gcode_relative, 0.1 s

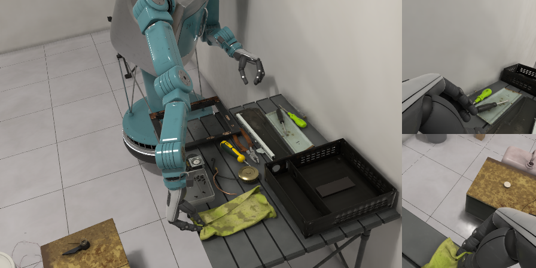R 553 -729 21, 63 19 -76, -52 -62 -58, 0, tips 11 38 125, 21 49 125, 3 53 127. L 474 -91 97, 27 -74 -61, -95 -31 -5, 20, tips 15 -29 124, 21 -64 125, 4 -64 125. Camera 947 -1327 906, -39 68 -62, 90 43 -10

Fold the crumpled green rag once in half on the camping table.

T1 G91 G1 X0.0 Y0.0 Z1.0
T1 M100 (thumb) -2.0 -19.0 10.0
T1 M100 (index) 2.0 15.0 6.0
T1 M100 (middle) -1.0 11.0 3.0
